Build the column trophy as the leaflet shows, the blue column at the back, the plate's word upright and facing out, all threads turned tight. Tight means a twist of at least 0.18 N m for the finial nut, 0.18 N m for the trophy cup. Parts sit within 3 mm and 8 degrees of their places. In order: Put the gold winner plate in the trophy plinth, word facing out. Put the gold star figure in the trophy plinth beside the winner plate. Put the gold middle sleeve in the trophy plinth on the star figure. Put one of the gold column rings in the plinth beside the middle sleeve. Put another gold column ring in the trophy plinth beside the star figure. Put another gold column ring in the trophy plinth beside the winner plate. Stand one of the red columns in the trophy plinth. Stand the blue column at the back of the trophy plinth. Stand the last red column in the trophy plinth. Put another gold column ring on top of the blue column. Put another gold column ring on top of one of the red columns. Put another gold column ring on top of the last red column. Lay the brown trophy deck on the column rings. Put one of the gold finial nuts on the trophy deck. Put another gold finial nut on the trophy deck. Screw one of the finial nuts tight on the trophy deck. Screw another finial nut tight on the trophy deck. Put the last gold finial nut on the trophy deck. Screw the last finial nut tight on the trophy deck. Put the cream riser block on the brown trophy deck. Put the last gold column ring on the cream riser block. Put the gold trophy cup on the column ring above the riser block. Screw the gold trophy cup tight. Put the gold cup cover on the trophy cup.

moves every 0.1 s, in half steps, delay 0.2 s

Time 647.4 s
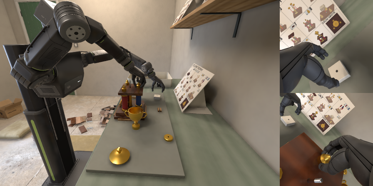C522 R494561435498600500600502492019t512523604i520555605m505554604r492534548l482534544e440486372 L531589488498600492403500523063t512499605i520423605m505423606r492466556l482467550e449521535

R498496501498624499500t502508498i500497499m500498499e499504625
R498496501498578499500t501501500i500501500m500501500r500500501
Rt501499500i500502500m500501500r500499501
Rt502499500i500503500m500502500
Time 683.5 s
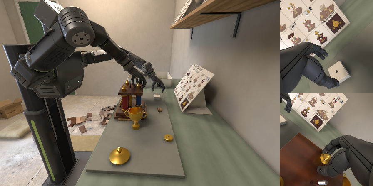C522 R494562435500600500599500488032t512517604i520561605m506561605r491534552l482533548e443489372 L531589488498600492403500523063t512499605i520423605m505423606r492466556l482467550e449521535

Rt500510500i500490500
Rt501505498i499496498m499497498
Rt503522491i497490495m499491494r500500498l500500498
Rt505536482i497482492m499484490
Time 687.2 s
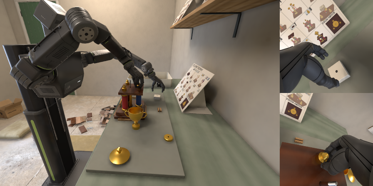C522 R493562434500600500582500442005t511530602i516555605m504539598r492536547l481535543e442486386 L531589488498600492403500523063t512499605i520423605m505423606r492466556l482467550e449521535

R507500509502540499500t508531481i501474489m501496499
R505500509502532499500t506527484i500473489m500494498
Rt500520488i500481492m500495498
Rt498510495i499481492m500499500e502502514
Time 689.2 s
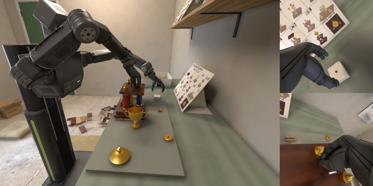C522 R490562433500600500565500424003t513531604i519544604m505548605r492534555l482533550e442486391 L531589487498600492403500523063t512499605i520423605m505423606r492466556l482467550e449521535

R490498509
R491498507t500501500i502502501m500499500
R493496506t501502500i502502501
R493496506
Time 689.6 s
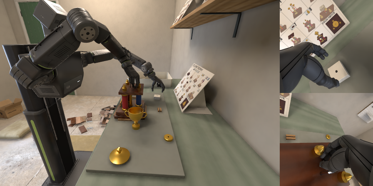C522 R488562434500600500565500424007t512528605i520546604m506549606r492534555l482533550e441486391 L531589488498600492403500523063t512499605i520423605m505423606r492466556l482467550e449521535

hold
R495498504i501501500
hold
Ri500501500
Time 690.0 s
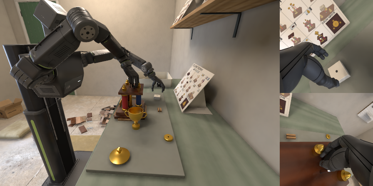C522 R487561434500600500565500424006t513530605i521548606m505548606r492534555l482533550e441485391 L531589488498600492403500523063t512499605i520423605m505423606r492466556l482467550e449521535

R499498502i500499500
R498500499500500500500
Ri500499500
Ri499499500
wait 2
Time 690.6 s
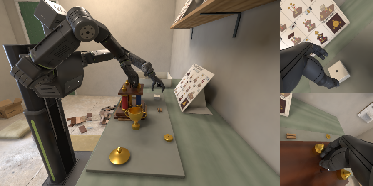C522 R487561435500600500565500424006t513530605i521548606m505548606r492534555l482533550e441485391 L531589488498600492403500523063t512499605i520423605m505423606r492466556l482467550e449521535

R498488499
R499476498e488484508
R499462498e480476510
R502454499500498500500t500498500i500502500m500502500e475472509
R509452502500484500500t500497500i500504500m500504500e484482494
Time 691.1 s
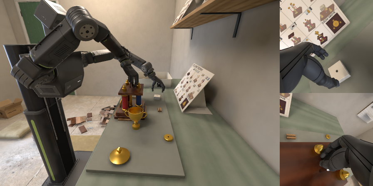C522 R487560435500600500565500424005t513530605i520548606m505548606r492534555l482533550e440484391 L531589488498600492403500523063t512499605i520423605m505423606r492466556l482467550e449521535

R518456503500470500500t500498500i500502500m500502500e484482488
R528466503500456500500t500494500i500506500m500506500e487484483
R532478502499450498500t500489500i500511500m500510500e492490479
R530492502499446498500e500498471
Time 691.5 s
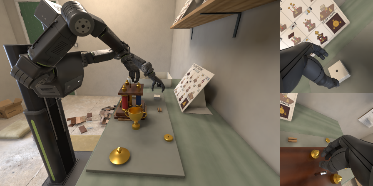C522 R489553435500600500571500430011t512528605i520551606m505551606r492534555l482533550e437480390 L531589488498600492403500523063t512499605i520423605m505423606r492466556l482467550e449521535

R523504500499446498500i500506500e507506465
R514514498500446500500e514516455
R506520498500446500500e523530440
R501524498500446500500e529540432
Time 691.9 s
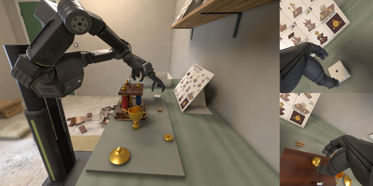C522 R494552436500600500588500453031t512518605i520561606m505561606r492534555l482533550e436479387 L531589488498600492403500523063t512499605i520423605m505423606r492466556l482467550e449521535

R498528499502446499500e532550429
R498530499502446499500e530554429
R498532499502448499500e524550437
R498530499502450499500
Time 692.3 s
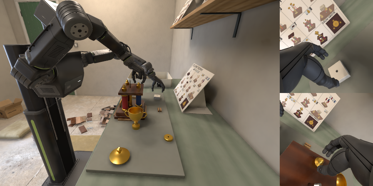C522 R494556436500600499598500480032t512517605i520561606m505561606r492534555l482533550e440483377 L531589488498600492403500523063t512499605i520423605m505423606r492466556l482467550e449521535

R497526497500456500500
R497518497500468500500
hold
hold
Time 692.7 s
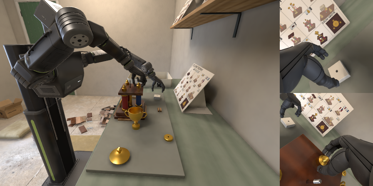C522 R494560436500600500600500506032t512517605i520561606m505561606r492534555l482533550e443490369 L531589488498600492403500523063t512499605i520423605m505423606r492466556l482467550e449521535

hold
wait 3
R498502501t500504500i500496500m500496500
R496502501502500499500t500506500i500494500m500494500
R496502501502502499500t500506500i500494500m500494500
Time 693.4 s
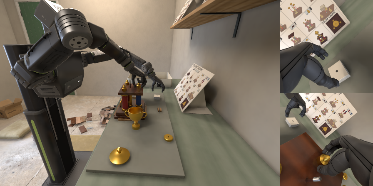C522 R494561436500600500599500511032t512517605i520561606m505561606r492534555l482533550e443491367 L531589488498600492403500523063t512499605i520423605m505423606r492466556l482467550e449521535

Rt500505500i500494500m500494500
R498500499t501504499i500497499m500497499
R498500499500506500500t502514496i499493498m500493497r500500498l500500499
R498500499500524500500t503524491i498489496m499488494l500500498
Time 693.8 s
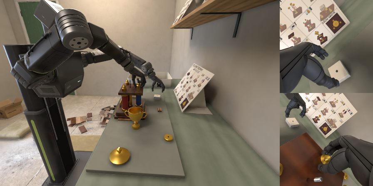C522 R494562436500600500599500510022t512522605i520555606m505556606r492534555l482533550e443492367 L531589488498600492403500523063t512499605i520423605m505423606r492466556l482467550e449521535

R498500499500546500500t503527490i498488496m499487494r500500497
R498500499500556500500t503527490i498487496m499486494l501500498e506488550
R498498499500556500500t505526490r500500498l501500498
R499498496499550498500r500500498
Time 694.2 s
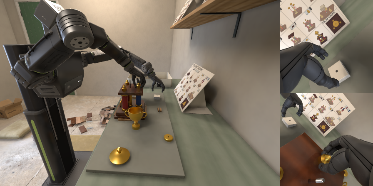C522 R494562436500600501600500501018t511524604i520554605m505555605r492534553l482533548e443491369 L531589488498600492403500523063t512499605i520423605m505423606r492466556l482467550e449521535

R497498497500548500500t509526490r499500498l500500498
R497498497500546500500t511526490m500485493r499500498l500500498
R497500497500546500500e498492552
R498498499500546500500t513526489i497488495r500501498l500500498e493484558
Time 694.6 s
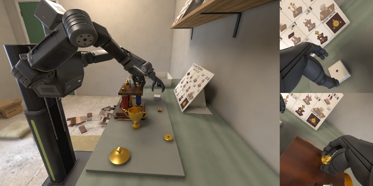C522 R494562436500600501596500473018t506524604i520552605m505555606r492534551l483533546e444490376 L531589488498600492403500523063t512499605i520423605m505423606r492466556l482467550e449521535

R498498501500546500500
R496498501500546500500e493490558
R498498501500548500500t515526490i497487495r500501499l500501499
R498498499500548500500t517526490
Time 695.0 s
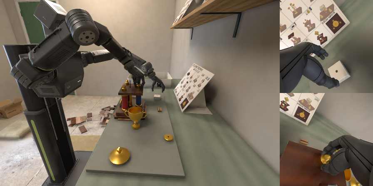C522 R494562436500600501587500451017t506525603i520553605m506554605r492534548l482533544e443488383 L531589488498600492403500523063t512499605i520423605m505423606r492466556l482467550e449521535

R498498499500544500500
R497498497500532500500
R495498497500520500500
Rt515527488m498484493r500501499l500501500
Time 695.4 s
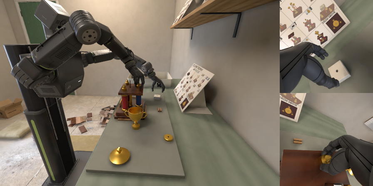C522 R495562436500600501573501431018t508524604i520553605m507555605r492535547l482534543e443488390 L531589488498600492403500523063t512499605i520423605m505423606r492466556l482467550e449521535

hold
hold
hold
R499498502500500500500t508514496i499493498m499492497
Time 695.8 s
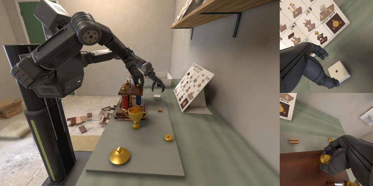C522 R494562436500600501567501425018t509524604i519554605m507554605r492536547l482535543e443488392 L531589488498600492403500523063t512499605i520423605m505423606r492466556l482467550e449521535

R499498502500498500500t500500501i500499500m500499500
Rt500499500i500501500m500501500
Rt501499500i500502500m500501500
Rt501498500i500502500m500502500
Rt501498500i500502500
Rt502493500i500507500m500506499r500499503l500498502
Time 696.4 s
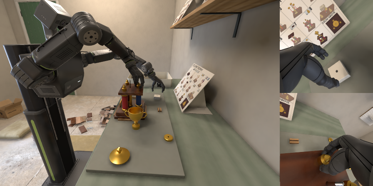C522 R494562436500600500567500426023t508522604i520556605m507557606r492536547l482535543e443488392 L531589488498600492403500523063t512499605i520423605m505423606r492466556l482467550e449521535

Rt503495500i500506500m499506499l501498503
Ri500503500r500498506l501499505
Rt502499500m499501500r500500504 L497500497
Rt501500500r500500502l500499502 L495508497
